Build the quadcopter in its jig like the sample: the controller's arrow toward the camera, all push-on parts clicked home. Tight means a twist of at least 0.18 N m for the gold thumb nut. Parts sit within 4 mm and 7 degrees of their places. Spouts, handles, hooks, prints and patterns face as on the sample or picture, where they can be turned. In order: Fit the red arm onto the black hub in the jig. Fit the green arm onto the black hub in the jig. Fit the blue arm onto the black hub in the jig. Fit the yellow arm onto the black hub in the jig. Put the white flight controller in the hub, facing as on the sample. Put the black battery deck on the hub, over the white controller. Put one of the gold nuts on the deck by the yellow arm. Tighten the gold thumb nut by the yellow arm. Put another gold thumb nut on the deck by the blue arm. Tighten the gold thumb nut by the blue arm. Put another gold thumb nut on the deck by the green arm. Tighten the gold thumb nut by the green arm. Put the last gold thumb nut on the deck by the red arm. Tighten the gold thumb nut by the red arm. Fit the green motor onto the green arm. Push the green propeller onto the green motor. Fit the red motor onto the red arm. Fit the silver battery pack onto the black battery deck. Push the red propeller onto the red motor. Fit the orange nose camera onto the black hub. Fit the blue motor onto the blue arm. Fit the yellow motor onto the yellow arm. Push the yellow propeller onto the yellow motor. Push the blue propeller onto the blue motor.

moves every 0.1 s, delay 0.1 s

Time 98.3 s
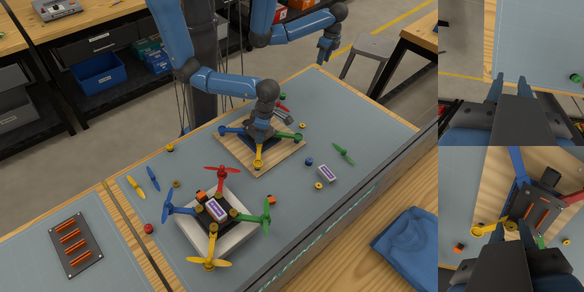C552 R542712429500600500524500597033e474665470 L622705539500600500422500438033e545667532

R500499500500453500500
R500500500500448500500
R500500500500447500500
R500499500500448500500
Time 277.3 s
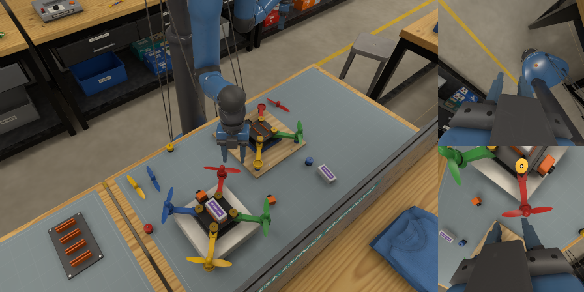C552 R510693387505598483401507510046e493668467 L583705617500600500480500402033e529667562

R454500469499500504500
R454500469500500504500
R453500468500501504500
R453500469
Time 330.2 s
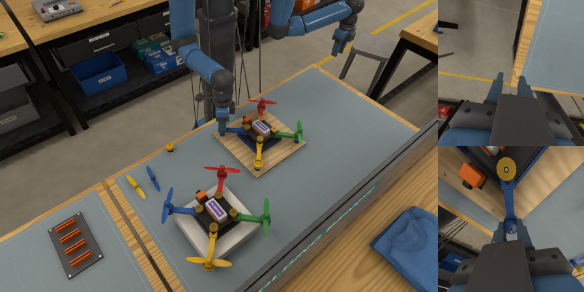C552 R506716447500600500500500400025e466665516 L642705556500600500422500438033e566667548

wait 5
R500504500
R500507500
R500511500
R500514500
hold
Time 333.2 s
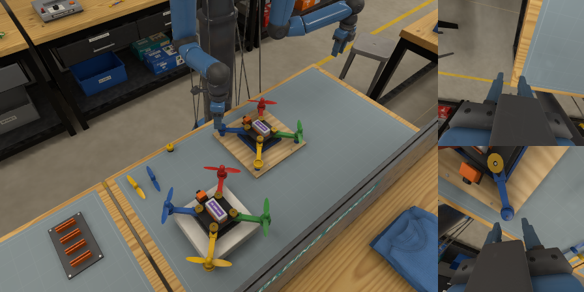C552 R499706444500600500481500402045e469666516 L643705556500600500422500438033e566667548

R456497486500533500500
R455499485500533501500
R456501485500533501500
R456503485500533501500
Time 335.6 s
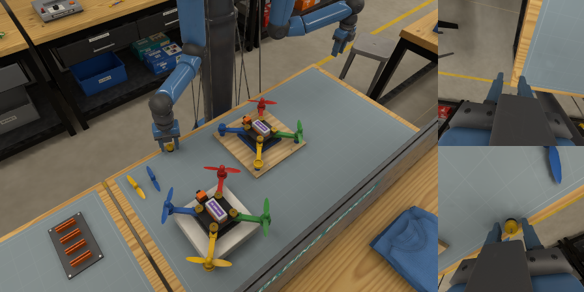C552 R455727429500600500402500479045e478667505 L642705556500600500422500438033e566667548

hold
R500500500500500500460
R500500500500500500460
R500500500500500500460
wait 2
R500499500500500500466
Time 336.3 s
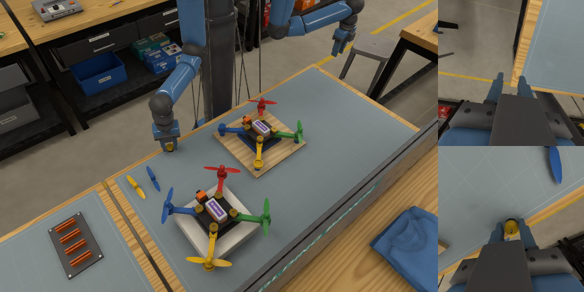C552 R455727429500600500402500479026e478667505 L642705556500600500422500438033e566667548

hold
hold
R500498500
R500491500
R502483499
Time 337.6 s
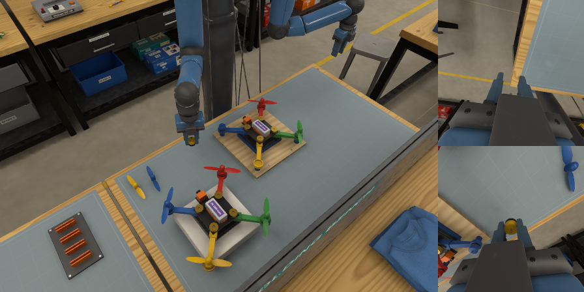C552 R483709421499600500401499483026e476668498 L642705556500600500422500438033e566667548

R550500484500502499500
R550500485500502499500
R550500485500503499500
R549501484500503499500
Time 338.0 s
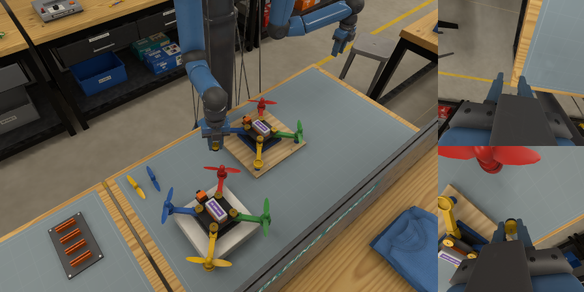C552 R505709415499600500401499487026e480667487 L642705556500600500422500438033e566667548

R548502485500502500500
R547502486500502500500
R545504486500502499500
R541506487500502499500
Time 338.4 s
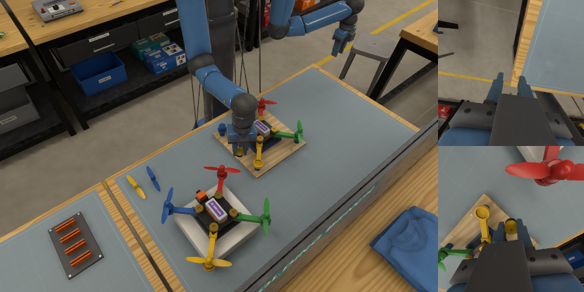C552 R526710409499600500400499491026e489664476 L642705556500600500422500438033e566667548

R531508490500502499500
R519509494
R508505497
R501501500499500500500
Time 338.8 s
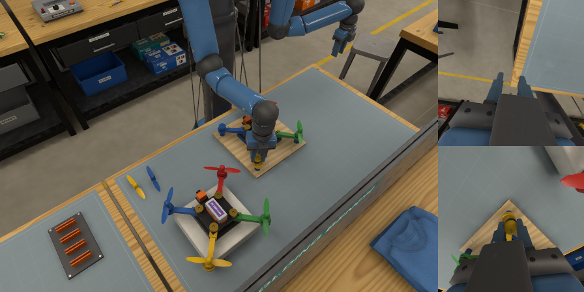C552 R538713405500600501400500493026e494662471 L643705556500600500422500438033e566667548

hold
hold
R500500500
R501502500
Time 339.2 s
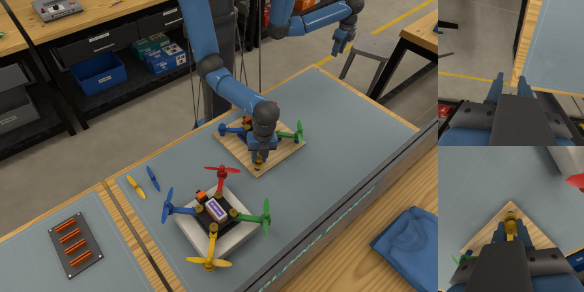C552 R538713405500600500400500493026e494662471 L642705556500600500422500438033e566667548

R501504500
R501505500
R500505500
R500505500
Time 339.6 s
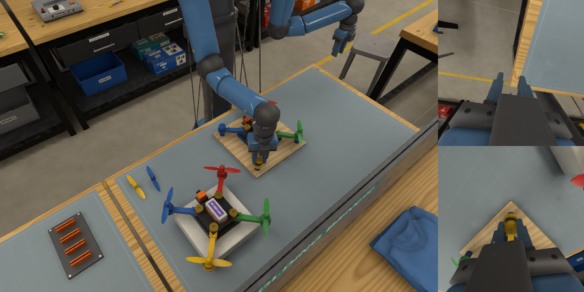C552 R539715405500600500400500493026e494662471 L643705556500600500422500438033e566667548

R500505500
hold
hold
R500504500
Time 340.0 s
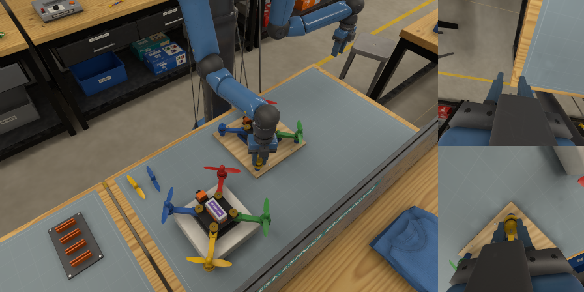C552 R539717405500600500400500493026e494662471 L642705556500600500422500438033e566667548

R500507500
R499511500
R499514500
hold
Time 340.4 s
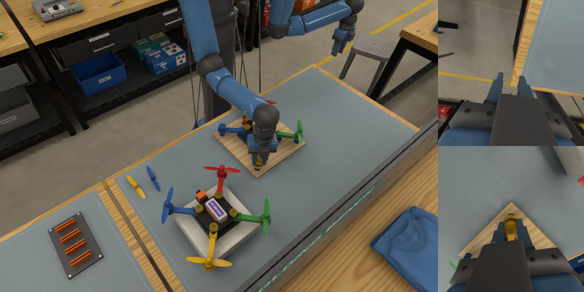C552 R539717405500600499400500493026e494661471 L642705556500600500422500438033e566667548

hold
R499507501
R499501501
R499500501
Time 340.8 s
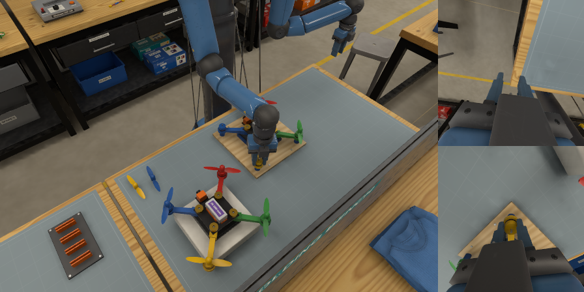C552 R539717405500600499400500493026e494662472 L642705556500600500422500438033e566668548

hold
hold
R500500500
R500500500500500500514
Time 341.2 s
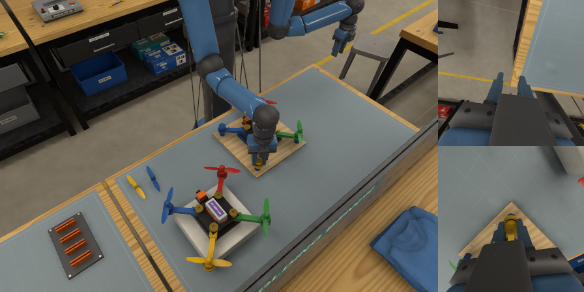C552 R539717405500600500400500493026e494662471 L642705556500600500422500438033e566668548

hold
hold
hold
R500498500
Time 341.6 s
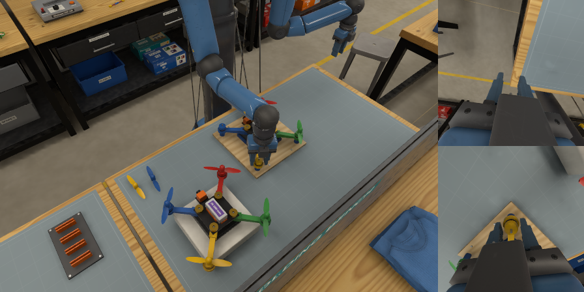C552 R539717405500600500400500493040e494662472 L643705556500600500422500438033e566667548

R500491500
R498482500
R490472501501499500500
R479467502501497500500
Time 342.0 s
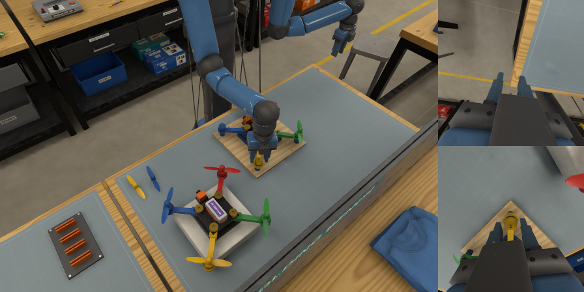C552 R537709405500600500400500492040e493662472 L643705556500600500422500438033e566667548

R465476504500494500500
R453488505499492500500
R448496504500492500500
R447499501500492501500
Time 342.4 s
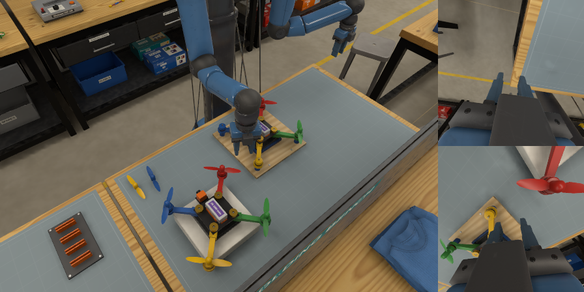C552 R518702407501600500402501482040e486665477 L642705556500600500422500438033e566667548

R448500497500491501500
R449500494500491501500
R449501491500492501500
R449501487500492501500
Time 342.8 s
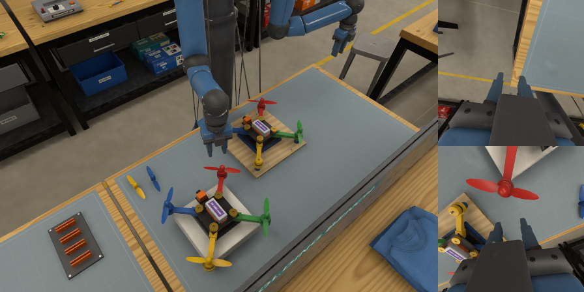C552 R495702404501600499405500469040e480666479 L643705556500600500422500438033e566667548

R449500484500491501500
R450500483500491501500
R451500483500492501500
R450500483500492501500
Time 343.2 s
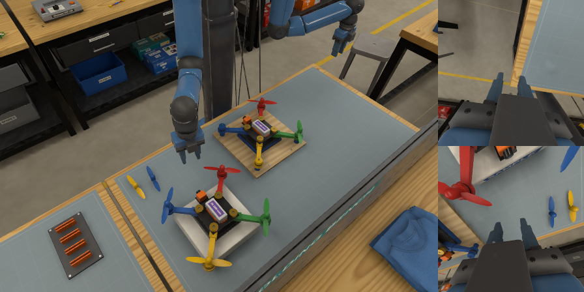C552 R473702396500600500410500457040e475664474 L642705556500600500422500438033e566667548

R450500485500492501500
R450500486500491500500
R449500488499491500500
R449501490499492501500
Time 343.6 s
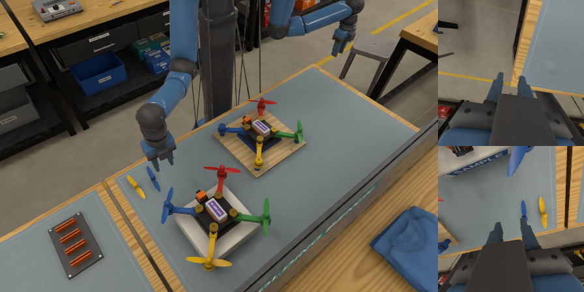C552 R451702390501600500416500445040e469661466 L643705556500600500422500438033e566667548

R451506491500492501500
R456513492501493501500
R466524495500495501500
R476532497500496500500
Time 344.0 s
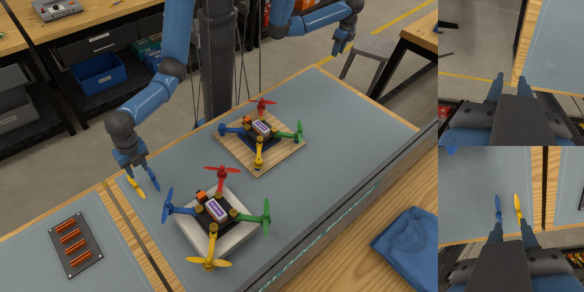C552 R432709386500600500423500437040e461658460 L642705556500600500422500438033e566667548

R488529498
R496521499
R500511500499500501500
hold
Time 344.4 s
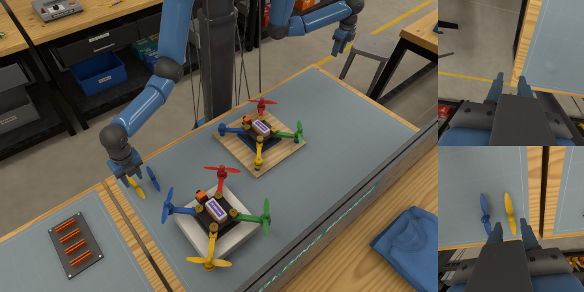C552 R428718386500600500424500435040e460657459 L642705556500600500422500438033e566667548

hold
R500500500
R500501500
R500505500
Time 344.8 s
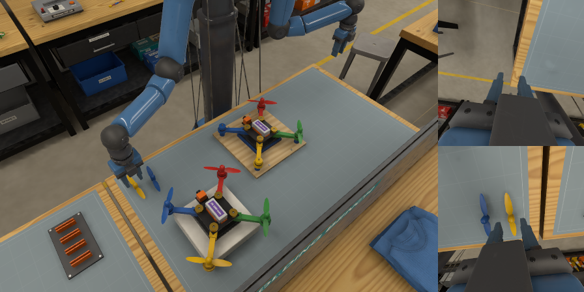C552 R428719386500600500424500435040e460657459 L642705556500600500422500438033e566667548

R500511501
R500515501
R500517500
R499516499
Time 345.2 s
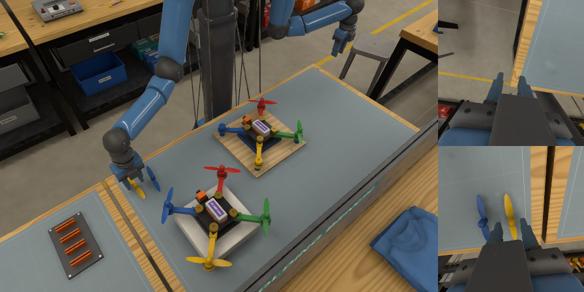C552 R428724386500600500424500435040e460657459 L642705556500600500422500438033e566667548

R500512500
R500506500
hold
hold
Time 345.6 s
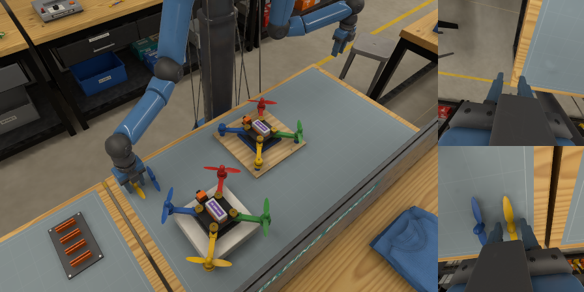C552 R428728386500600500424500435040e459657458 L642705556500600500422500438033e566667548

hold
hold
R500500500500500500460
hold
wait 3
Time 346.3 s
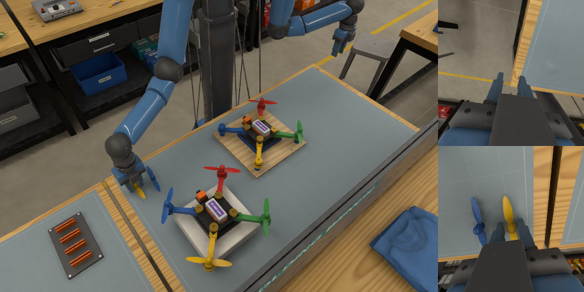C552 R428728386500600500424500435018e459657458 L642705556500600500422500438033e566667548

hold
hold
hold
R500495500
R500487500
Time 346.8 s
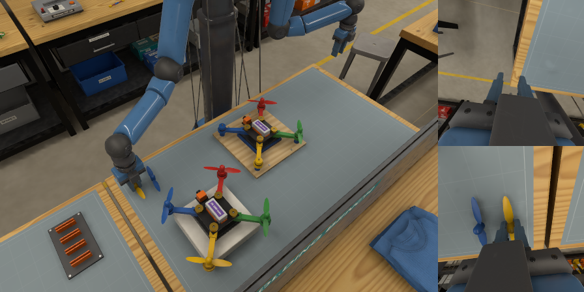C552 R428728386500600500424500435017e459657459 L642705556500600500422500438033e566667548

R502475502
R505461503501499500500
R513456506501497500500
R523459510500495500500
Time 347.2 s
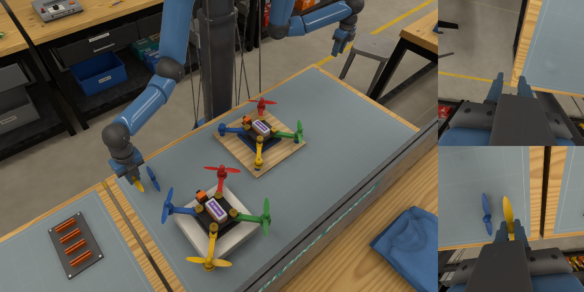C552 R431712387500600500425500434017e461658461 L642705556500600500422500438033e566667548

R533469515500494500500
R542482518501492499500
R547493519501490499500
R548499518501490500500
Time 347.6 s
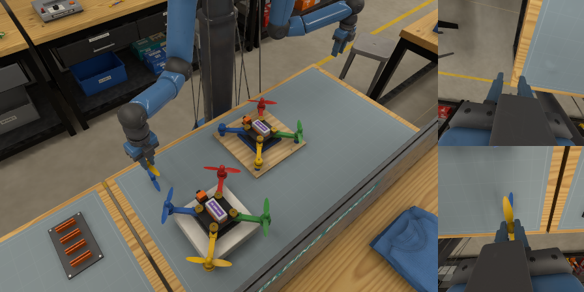C552 R448703395500600500434500425017e469663470 L642705556500600500422500438033e566667548

R549500517500490500500
R549500515500490499500
R550501513500490499500
R551501510500490499500
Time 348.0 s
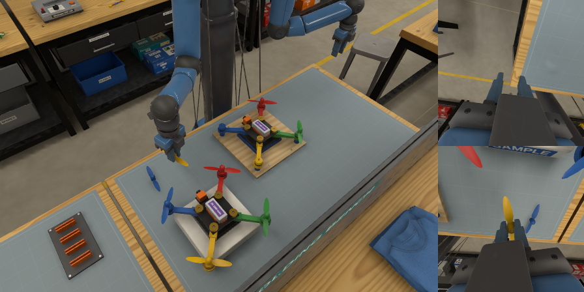C552 R470703402499600500446499416017e475666479 L642705556500600500422500438033e566667548

R551500509501490499500
R551500508501491500500
R551500507500490500500
R551500505500490499500
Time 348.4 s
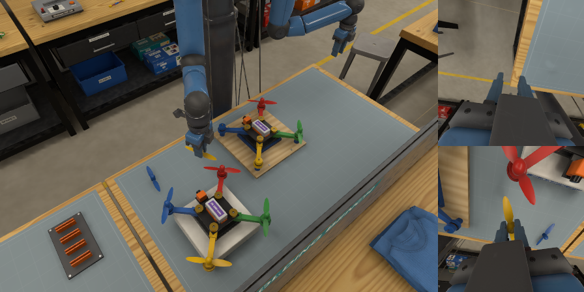C552 R493703406499600500459500409017e479666481 L642705556500600500422500438033e566667548

R551500503500490499500
R551500501500490499500
R551500499500491499500
R551500497500491499500
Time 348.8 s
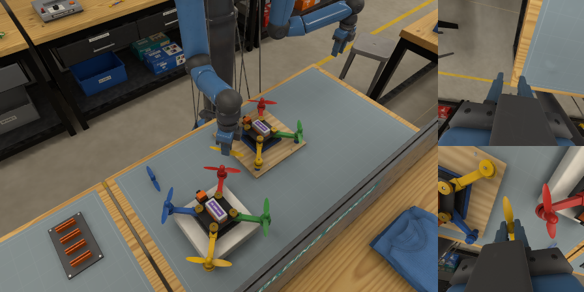C552 R515703407499600500473500404017e485665478 L642705556500600500422500438033e566667548

R550502496500490499500
R548505495500491500500
R539507496500493500500
R524510498500496499500
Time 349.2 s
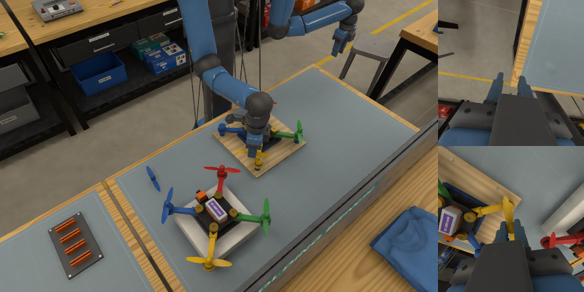C552 R536705406499600500486500401017e494662471 L643705556500600500422500438033e566667548

R511509499500498499500
R504504499
hold
hold
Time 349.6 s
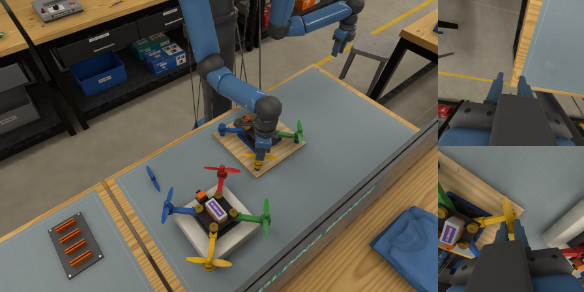C552 R539708405500600500488500401017e495661470 L642705556500600500422500438033e566667548

hold
R499501500
R499503501
R499505501
R500505500
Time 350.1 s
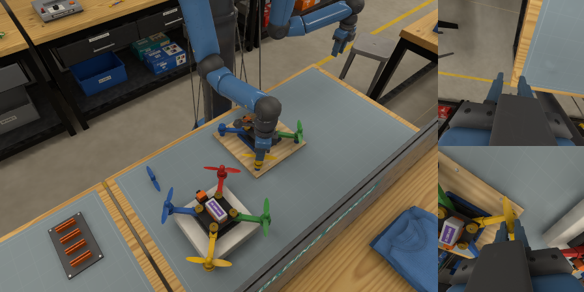C552 R539708405500600500488500401017e495661471 L643705556500600500422500438033e566667548

R500504500
R500504500
R500504500
R500504500500499500500
